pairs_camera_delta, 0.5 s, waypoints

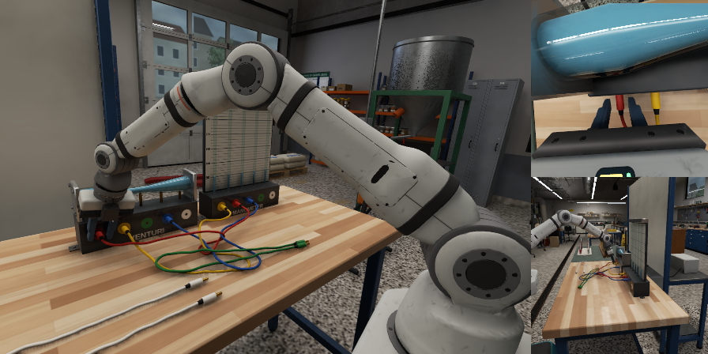R -415 144 680, -39 84 37, 73 4 69, 31. Camera 1237, 6 -97 -25

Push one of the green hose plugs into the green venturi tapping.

position x=+105 y=-53 z=-5 rotation rx=-4.5 ry=+18.1 rz=+6.2 grip=+8
